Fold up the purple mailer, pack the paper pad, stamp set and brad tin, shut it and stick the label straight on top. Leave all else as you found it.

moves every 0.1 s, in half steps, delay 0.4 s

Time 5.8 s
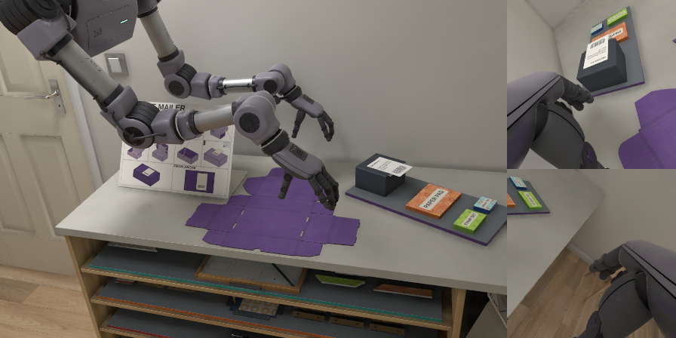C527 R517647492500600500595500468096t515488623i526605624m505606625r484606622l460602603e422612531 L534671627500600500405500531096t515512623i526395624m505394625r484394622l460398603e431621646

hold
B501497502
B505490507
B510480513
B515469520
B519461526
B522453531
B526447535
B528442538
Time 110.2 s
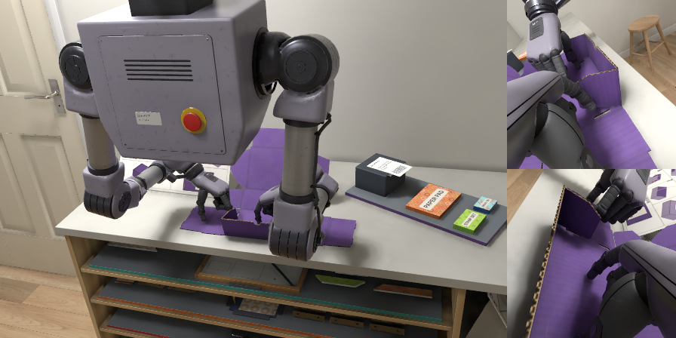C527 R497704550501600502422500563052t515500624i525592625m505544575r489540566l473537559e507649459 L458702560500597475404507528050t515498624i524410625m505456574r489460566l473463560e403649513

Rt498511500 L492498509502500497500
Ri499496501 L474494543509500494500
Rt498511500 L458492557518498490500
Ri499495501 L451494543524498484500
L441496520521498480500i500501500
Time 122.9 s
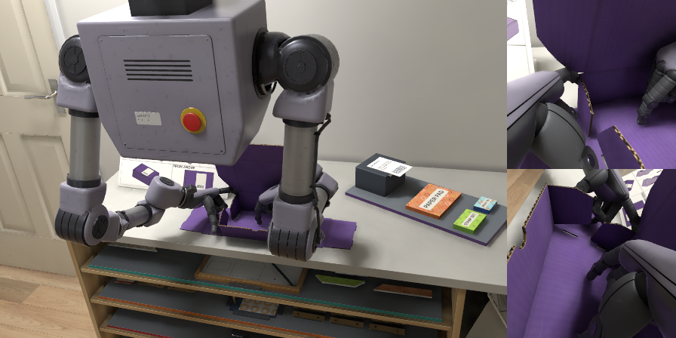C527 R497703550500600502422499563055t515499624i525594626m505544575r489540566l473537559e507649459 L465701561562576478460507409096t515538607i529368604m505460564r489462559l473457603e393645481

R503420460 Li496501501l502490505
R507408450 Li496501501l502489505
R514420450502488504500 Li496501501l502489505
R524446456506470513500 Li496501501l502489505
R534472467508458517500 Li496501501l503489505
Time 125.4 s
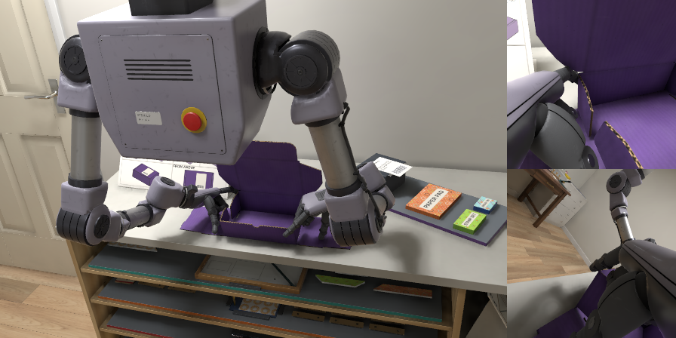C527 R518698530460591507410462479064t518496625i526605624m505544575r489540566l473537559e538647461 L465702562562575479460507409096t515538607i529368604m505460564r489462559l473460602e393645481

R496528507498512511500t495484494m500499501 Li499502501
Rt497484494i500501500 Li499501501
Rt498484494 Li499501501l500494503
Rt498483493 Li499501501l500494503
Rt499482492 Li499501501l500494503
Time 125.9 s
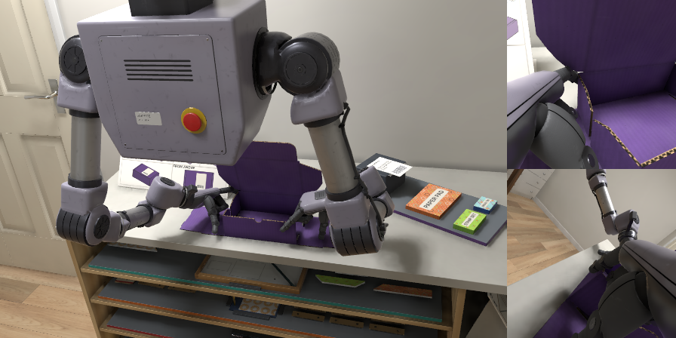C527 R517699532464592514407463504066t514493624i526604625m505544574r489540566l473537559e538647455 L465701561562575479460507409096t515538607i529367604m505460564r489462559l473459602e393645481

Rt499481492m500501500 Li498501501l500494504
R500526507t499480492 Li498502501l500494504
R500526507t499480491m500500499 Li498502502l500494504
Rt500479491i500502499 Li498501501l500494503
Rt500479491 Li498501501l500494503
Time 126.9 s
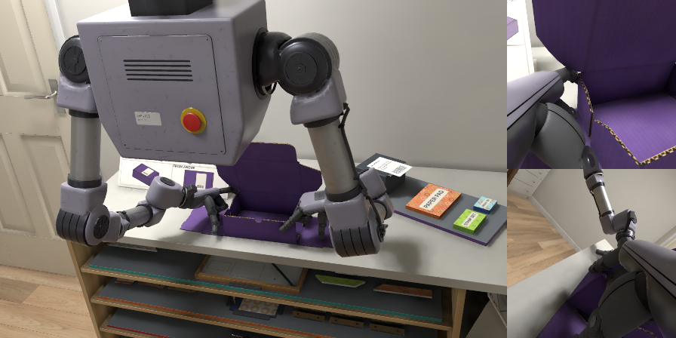C527 R516699532463592515407463503067t514491624i526603625m505543574r489540566l473537559e537647455 L465701561562575479460507409096t515538607i529367604m505460564r489462559l473458602e393645481

Rt501479490m500501501 L518500490496480495500i500501501l500502498
L519502488497478493500
L516506489497484493500
Rt501480491 L511514493496494488500t501500500
R504526498t502483492 L508516495497498486500
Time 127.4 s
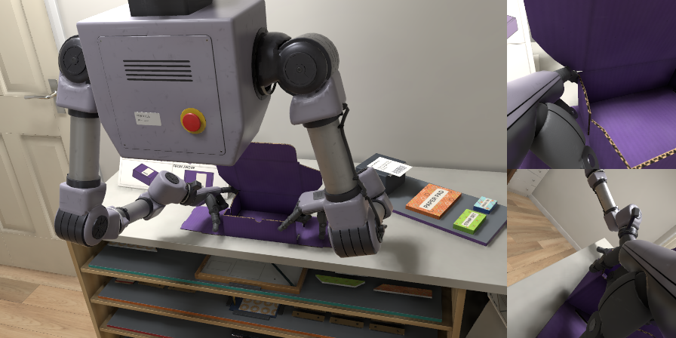C527 R516699533464592515407463504071t515488623i526605624m505543574r489540566l473537559e537647455 L466701560559578479466501406096t515538607i529366603m505460564r489462559l472454605e394645478

Rt502485493 L505516496t502501500
Rt502486494 Lt501500500
Rt502487494
Rt502487494i500499500m500499500
Rt502488494
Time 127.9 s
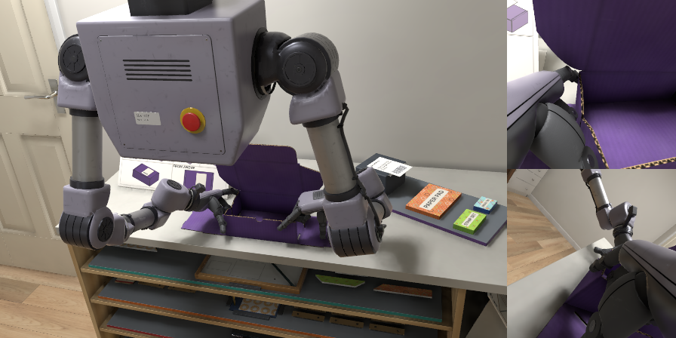C527 R515699533464592515407463504075t515484622i526606624m505544574r489540566l473537559e537647455 L469701560567572483475501403096t514538606i529366603m505460564r489462559l473457602e397645476

Rt502488494 L505514491497500498500
Rt502488495 L505514491497506498500
Rt502489495 L503514490498508499500
L503514490
Rt502489495m500500499
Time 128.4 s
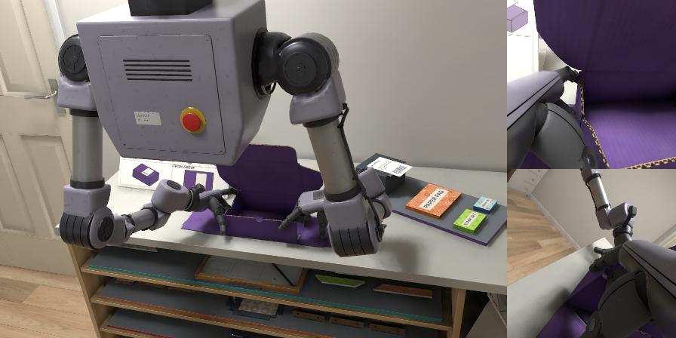C527 R516699533464592515407463504074t515486622i526605624m505544575r489540566l473537559e537647455 L469701560567572483474501403096t515538606i529366603m505460564r489462559l473457602e397645476

Rt502489496
Rt502490496m500499499
hold
Rt502491496i500499500
Lt501493507
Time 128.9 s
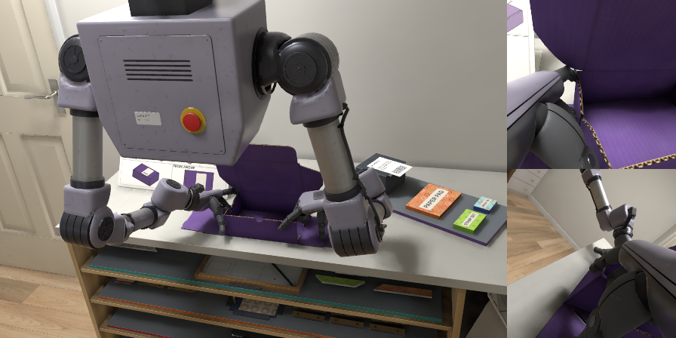C527 R516699533463592515407462504074t515486622i526605624m505544575r489540566l473537559e537647455 L469701560566573481471501404096t515538606i529365602m505460564r489462559l473458601e397645477

Ri500497500 Lt501491508
Rt502491496i500496501
Rt502492497i500495502 Lt501494505
Rt502493497i500493502
Ri499491502
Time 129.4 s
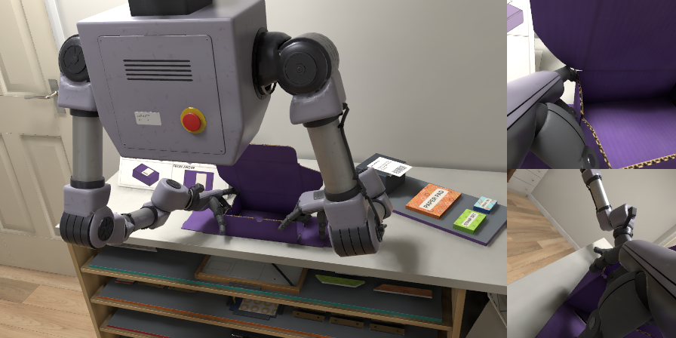C527 R516699533463592515407463504073t515486622i526605624m505544574r489540566l473537559e537647455 L469701559566573481471501404096t515536609i529365602m505460564r489462559l473458601e397645477

Ri499490502
Rt502494498i499490503
Ri499489503
R505526496t502495498
hold
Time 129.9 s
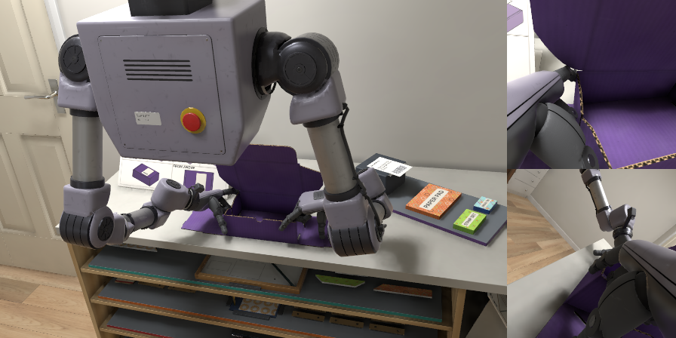C527 R516699533463592515408462504072t515485622i526602625m505543574r489540566l473537559e537647456 L469701559566573481471501404096t516533613i529365602m505460564r489462559l473458601e397645477

Rt502496498
hold
Rt502497498
Rt502497499
Rt502497499
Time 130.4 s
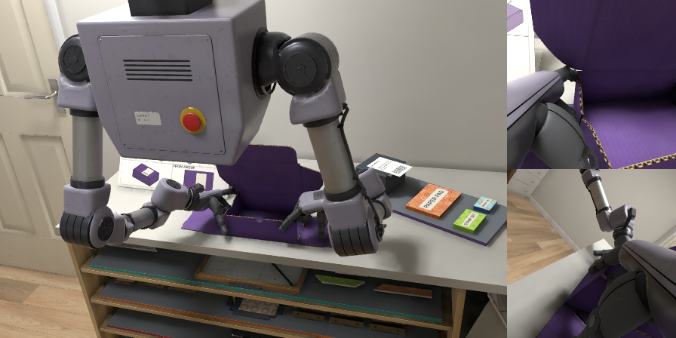C527 R516699533463592515408462504072t515485622i526602625m505543574r489540566l473537559e537647456 L469701560566573481471501404096t516533613i529365602m505460564r489462559l473458601e397645477

Rt502498499
hold
hold
hold
R505524496497502501500
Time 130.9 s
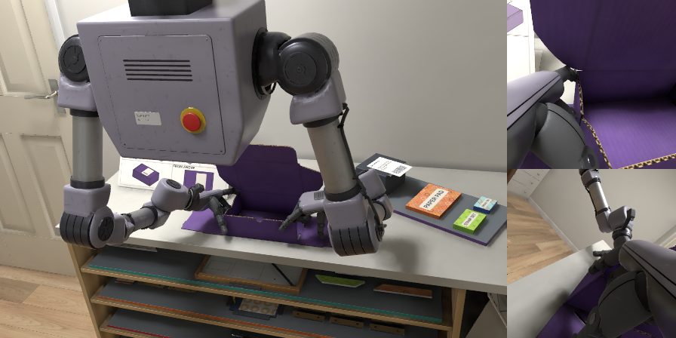C527 R516699533462591515408461503072t515486621i526602625m505544575r489540566l473537559e537647456 L469701560566573481471501404096t516533613i529365602m505460564r489462559l473458601e397645477

hold
Rm500499498
hold
Rt501497499
Rm500498498
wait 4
Rm500497498
hold
hold
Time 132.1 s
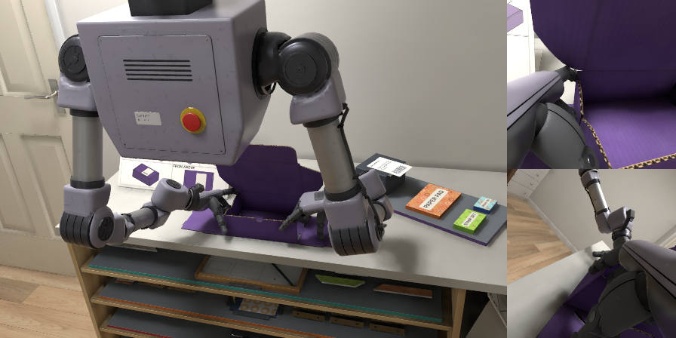C527 R516699533461591515408460503072t515486621i526602625m505544574r489540566l473537559e537647456 L469701560566573481471501404096t516533613i529365602m505460564r489462559l473458601e397645477

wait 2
Rt500497499
hold
R506518494497500501500t500506503i499491502m500499499
R507502488498494499500t500511504i499492501m500500499
R508476484500490500500t500514503i499489500
R503434488499492502500t500514502i499491497
R495412492496502500500i499492493
R482422496491522495500i499492489m500500501
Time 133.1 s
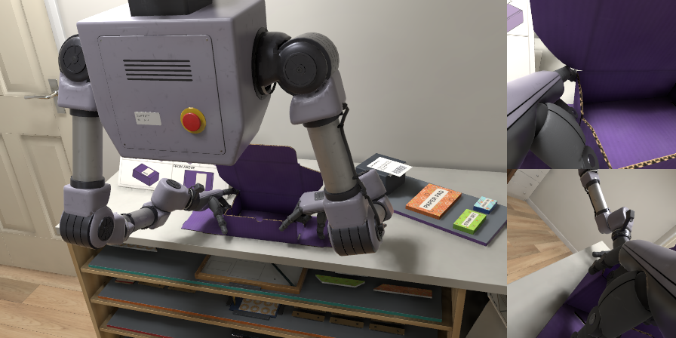C527 R516699533461591515408460502069t515487622i525600626m505543574r489540566l473537559e538647456 L469701560566573481471501404096t516533613i529365602m505460564r489462559l473458601e397645477

R468444495489538491500t500501496i499491487
R464462494487546490500t501505492i500496493
R463476499486546492500t501508488i500496496
R463482503486546492500t500509486
R460484508486544492500t500508495i500497498
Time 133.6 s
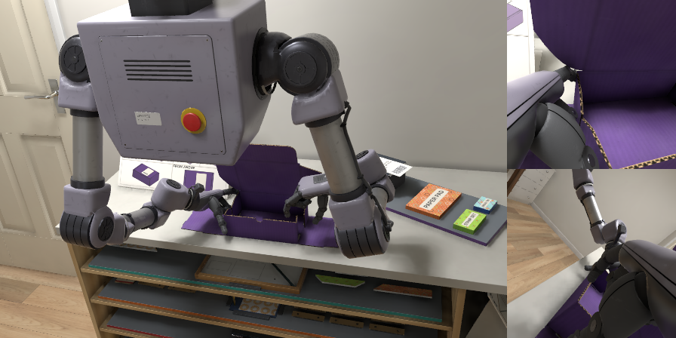C527 R514683531465593514407464509043t515504625i524581616m505543574r489540566l473537559e539645448 L469701560566573481471501404096t516533613i529365602m505460564r489462559l473458601e397645477

R450480516487544494500t500512501i499487495m500500497r500501498l500501498
R444474534486542496500t500500498i500500499m500500499r500501500l500500501
R445468556486532501500t500500497i500499500l500500501
R455468578485522502500t500497496i501507502m500500501r500499501
R475476595478512501500
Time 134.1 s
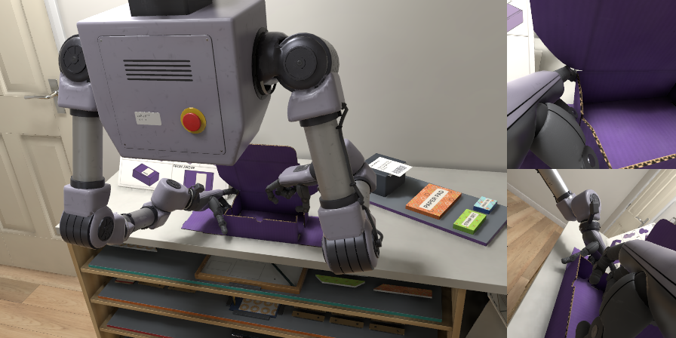C527 R504677533480597513417476551027t516517611i523575609m505543575r489540566l473537559e526645439 L469701560566573481471501404096t516533613i529365602m505460564r489462559l473458601e397645477

R495480600479506499500m500500501
R509478592488502497500t500499500
R518480574499500502500
R524488573509500508500
R527500575513500513500
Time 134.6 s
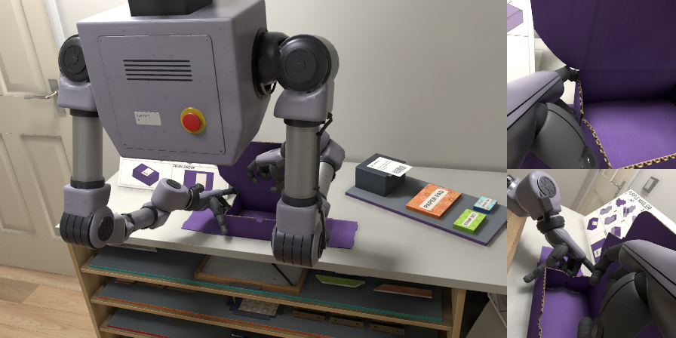C527 R493670551482598501431487571026t516518608i524575609m505543574r489540566l473538560e507649465 L469701560566573481471501404096t516533613i529364601m505460564r489462559l473458601e397645477

R526514572517500515500
R526524569518500516500 Li499505504
R524538564517500515500 L502512489499500497500
R520538552514500511500 Li499506505
R511524528
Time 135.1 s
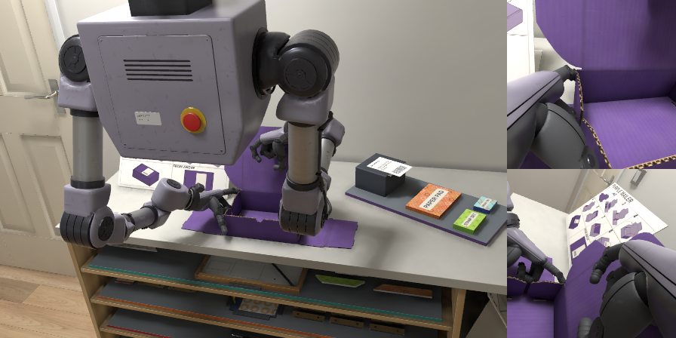C527 R497666573476597504432480571027t516517608i524576609m505543574r489540566l473537560e517648483 L469701560566573480471500404096t515533612i530363600m505460564r489462559l473459601e397645477

R498500492498502499500
R485474451489502491500
R474462419483500482500
R469468404477500479500
R482482402480498483500
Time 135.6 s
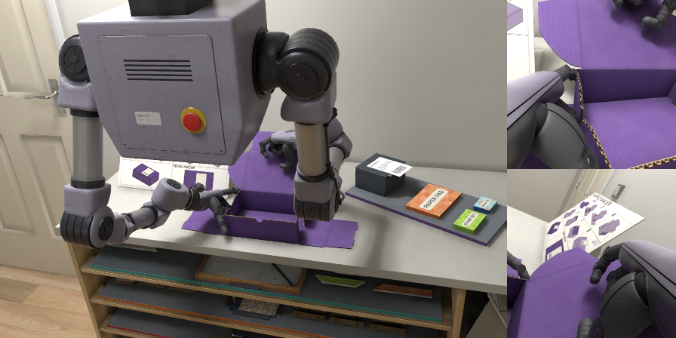C527 R501673587467593515434466567027t516517608i524576609m505543574r489540566l473537560e521647488 L469701560566572480471500404096t515533612i530363600m505460564r489462559l473459601e397645477

R513498405490496489500
R547510411499494495500 Lt501495503
R568514420502492497500
R576516434504492498500 Li500502502
R584518446505490499500 Li500503503
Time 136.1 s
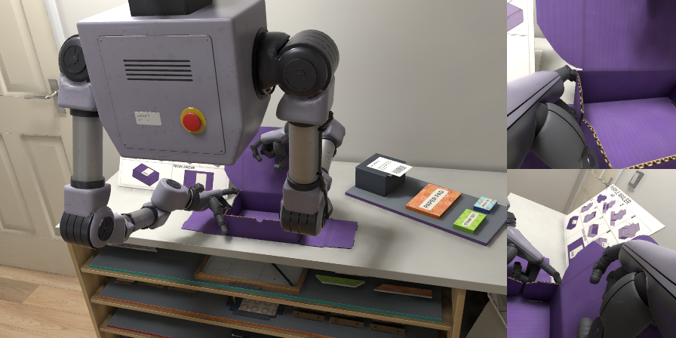C527 R497666565480598502431485571027t516517608i524576609m505543574r489540566l473538560e515650474 L469701560566572481471501404096t515533612i529365602m505460564r489462559l473458601e397645477

R589520454505490499500
R590520459504490498500
R589526461505488496500
R587538464508488495500
R579552471509488496500
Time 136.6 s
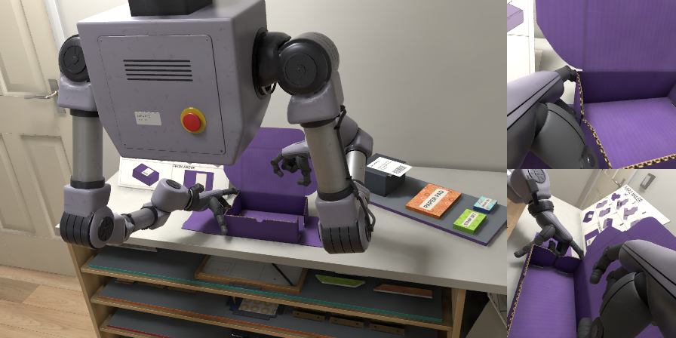C527 R516670548483598505426484565027t516517608i524576609m505543574r489540566l473538560e542646455 L469701559566572481471501404096t515532613i529365602m505460564r489462559l473458601e397645477

R566568477508486495500
R555580482509486494500
R549588485510486492500
R537574490509488494500
R520542494505494496500
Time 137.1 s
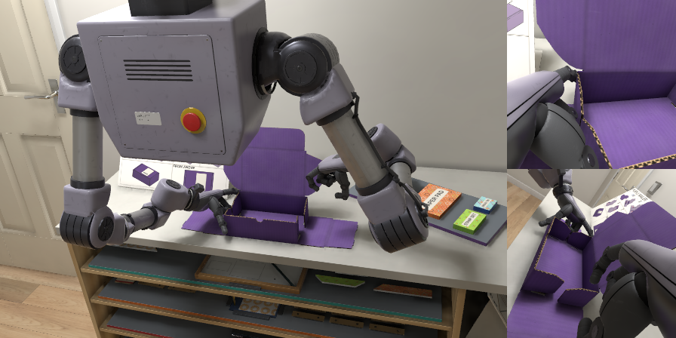C527 R538679540485598510419482555027t516517608i524576609m505543574r489540566l473538560e557638447 L469701559566572481471501404096t515532613i529365603m505460564r489462559l473458601e397645477

hold
R502502497
hold
R504504498
R508514495
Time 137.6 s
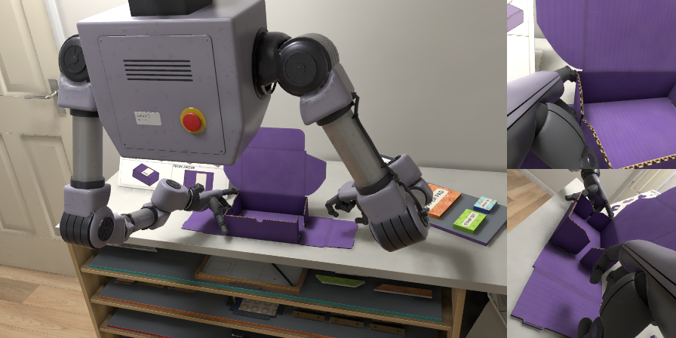C527 R547696538487598515413482546027t516517608i524576609m505543574r489540566l473538560e556639448 L469701559566572481471501404096t515532613i529365603m505460564r489462559l473458601e397645477

R510522495
R510526495499500497500
R509528494
R503532495
R498530499
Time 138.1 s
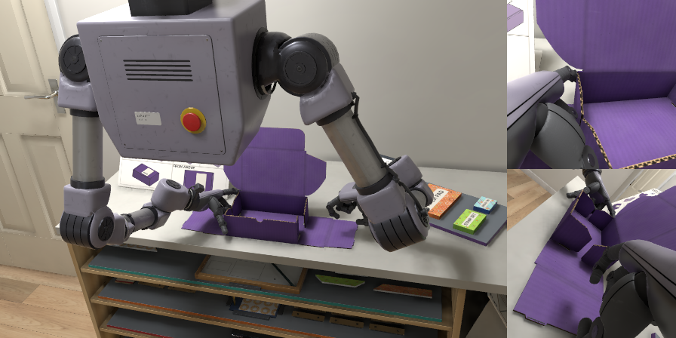C527 R548698537488598515413482546027t516517608i524576609m505543574r489540566l473538560e556639449 L469701559566572481471501404096t515532613i529365603m505460564r489462559l473458601e397645477

R496526500
R496520500
R493510500
R490504501
R487504502
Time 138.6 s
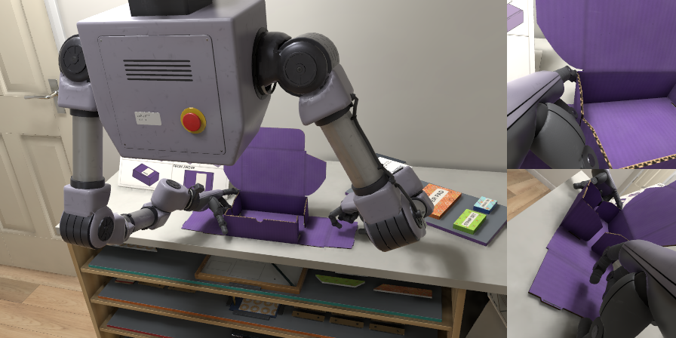C527 R549706537489598514413483546027t516517608i524576609m505543574r489540566l473538560e553641451 L469701559566572481471501404096t515532613i529365603m505460564r489462559l473458601e397645477

R488502500t500500501
R488502500
R487498502
R487492502501500503500
R490482501t501503500
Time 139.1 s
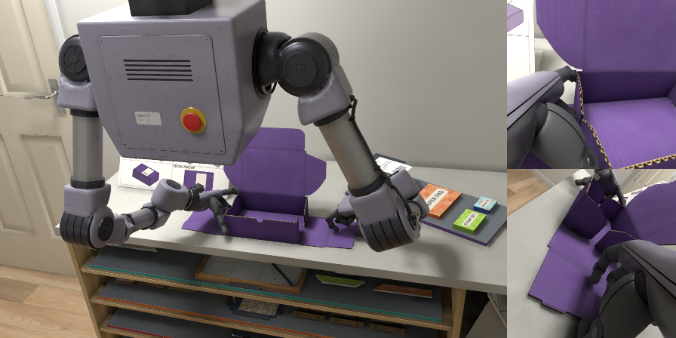C527 R547707538489598514413484546027t515517608i524576609m505543574r489540566l473538560e551642452 L469701559566572481471501404096t515532613i529365603m505460564r489462559l473458601e397645477

R489470503501502505500t501505499
R485456502503502507500t501506498
R476440504505500508500t502508497
R467430508504500509500t502509497
R455424512504500509500
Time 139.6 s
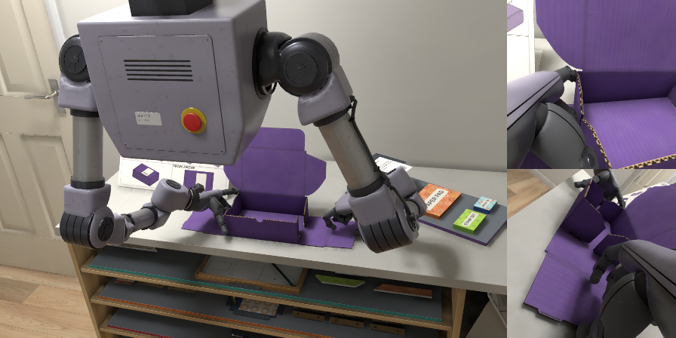C527 R546704538489598514413484546032t515513610i524576609m505543574r489540566l473538560e552641451 L469701559566572481471501404096t515532613i529365602m505460564r489462559l473458601e396645477

R446426516505500510500t502506498
R437432518505500510500t501505499
R429442520504500512500
R425454522504500509500t501502500
R448466515502498508500t501501501
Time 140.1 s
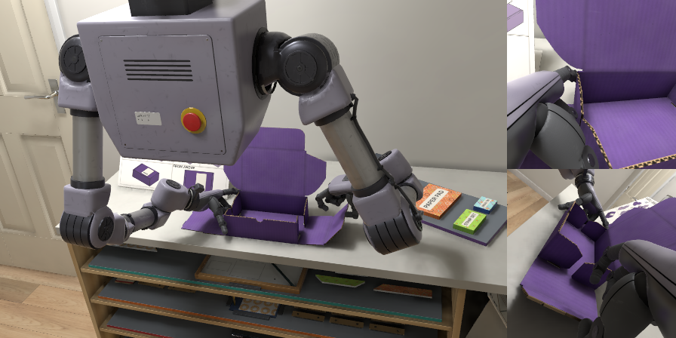C527 R538687541483597518414477546026t516518608i524576609m505543574r489540566l473538560e553640448 L469701559566572481471501404096t515532613i529365602m505460564r489462559l473458601e397645477

R514480492501496503500t500500501
R570492473497492498500t500499501
R594504461493492496500
R591516462493492496500t499498500
R583532459493494496500t499497500
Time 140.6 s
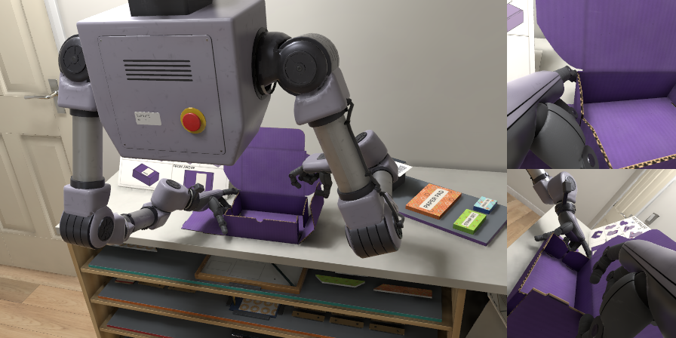C527 R522675546476595521416469544024t516521607i524576609m505543574r489540566l473538560e545644451 L469701559566572481471501404096t515532613i529365603m505460564r489462559l473458601e397645477

R581542460493496496500
R579548459491496495500
R576550460492496493500
R576550460492496493500
R564542464
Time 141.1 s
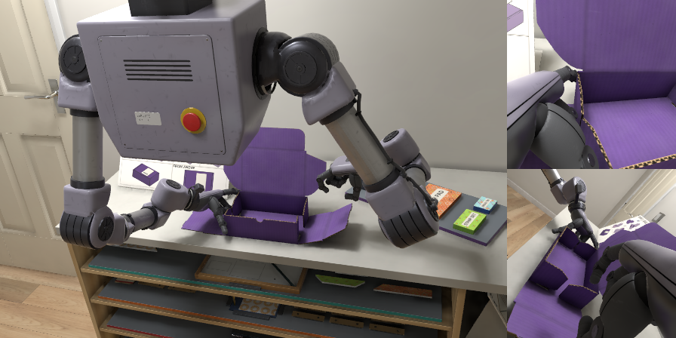C527 R543677538477596515412473540026t516519608i524576609m505543574r489540566l473538560e561635447 L469701559566572481471501404096t515532613i529365603m505460564r489462559l473458601e397645477

R535522481498498496500
hold
hold
hold
Rt500500501i500500502
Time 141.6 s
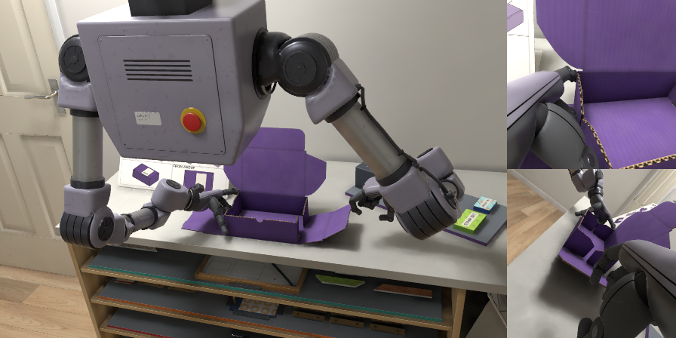C527 R563690527481598509410479539027t515517608i524576609m505543574r489540566l473538560e568630446 L469701559566572481471501404096t515532613i529365603m505460564r489462559l473458601e397645477

Rt500497506i500505508m500501508
R502500497t500488513i501516514m500508528
Rt500477514i502524512m500535545
Rt500475508i502521506m500556539
Ri501509501m500551519
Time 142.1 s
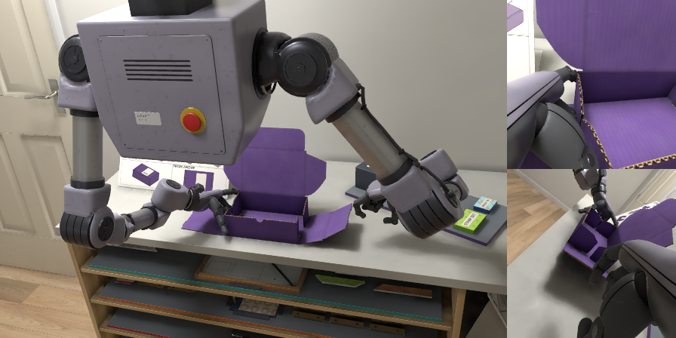C527 R563691527482598508410480538029t515516610i524578613m505543577r489540566l473538560e568630447 L469701559566572481471501404096t515532613i529365603m505460564r489462559l473458601e397645477

Ri500504500m500527503
Rm500511499
hold
hold
hold
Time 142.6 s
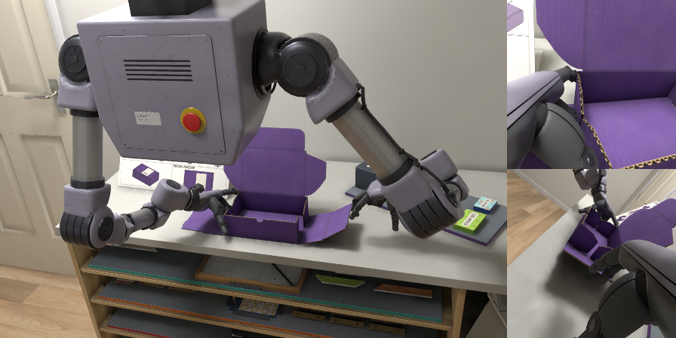C527 R564691527482598508410480538096t515488623i526605625m505602626r489540566l473538560e568630446 L469701559566572481471501404096t515532613i529365603m505460564r489462559l473458601e397645477

hold
R501510498t500505501i500499500m500498500
R501522498t500509501i500496500m500495500
R501526498t500508501i499494500m500492500
R498522499t500506500i499494499
R473508507504502500500t500504500m500494500
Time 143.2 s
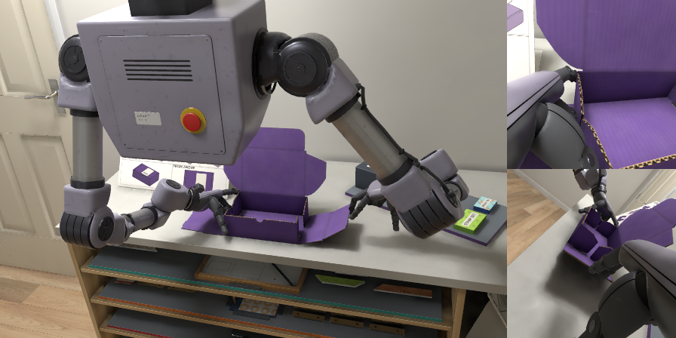C527 R564691527482598508410480538096t515489623i526602625m505606625r489540566l473538560e568631447 L469701559566572481471501404096t515532613i529365603m505460564r489462559l473458601e397645477

R444490515509502501500i500500499m500495500
R430478518512502503500t500503500i500501500m500499500
R427472519511502505500t500501500m500501500
R431468517511502505500i500499500m500502500
R433466518512502503500m500502500
